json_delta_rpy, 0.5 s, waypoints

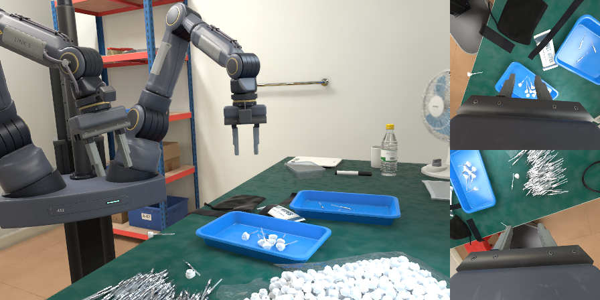R 435 42 966, 12 19 -97, 35 -93 -13, 54. L 367 399 951, 0 0 -100, 45 89 0, 41. Camera 1225 -54 1123, -90 41 -17, 42 91 -4

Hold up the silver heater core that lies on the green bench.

{"right": {"position": {"x": -12.0, "y": -11.9, "z": -31.8}, "rotation": {"roll": 10.4, "pitch": -14.2, "yaw": 25.3}, "grip": 0.33}, "left": {"position": {"x": -11.4, "y": -118.6, "z": -42.4}, "rotation": {"roll": 0.0, "pitch": -0.1, "yaw": -35.2}, "grip": 0.31}}
